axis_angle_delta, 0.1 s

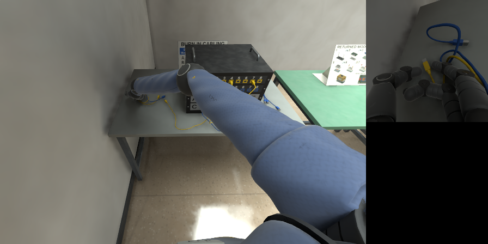R 1189 102 820, 75 12 -65, -13 -94 -32, 0, tips 0 -22 169, 15 20 178, -15 -25 119. Base. Head -14 46. Camera 137 -21 1572, 67 -16 -73, -24 -97 0

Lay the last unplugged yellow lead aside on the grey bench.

position: 0.1 0.1 -0.4; thumb: 0.0 0.0 0.0; index: 0.0 0.0 0.0; middle: 0.0 0.0 0.0
base: 0.0 0.0 0.0
head: 0.1 0.0
